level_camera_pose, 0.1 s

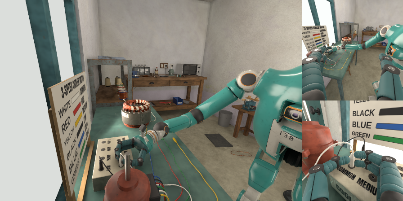R -97 328 374, -64 9 -76, -76 -9 64, 8, tips 0 -14 129, 12 11 130, -12 11 130. L 421 97 156, -50 7 86, 87 3 50, 126, tips 0 75 145, 12 -74 147, -12 -74 147. Camera 405, 1 29 96, 100 -3 0
R476582344436509424424491564008t500500500i500500500m500500500 L605524289450507586587503550126t500500500i500500500m500500500

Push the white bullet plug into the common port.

R476582344436509424424491564018t500495501i500506501m500505501
